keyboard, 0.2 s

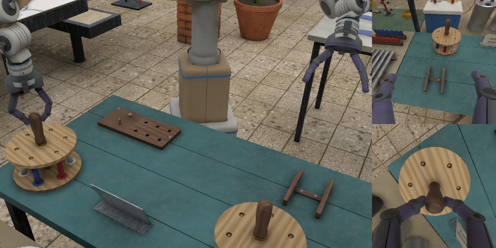R -422 586 878, 0 100 0, 90 0 43, 24, tips 0 -19 145, 0 22 146. L 391 468 875, -29 62 -73, -93 0 37, 126, tips 0 74 146, 0 -74 147. Base. Camera 776, 0 57 82, 100 0 0

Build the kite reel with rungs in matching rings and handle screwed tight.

R> f1 e23 x15
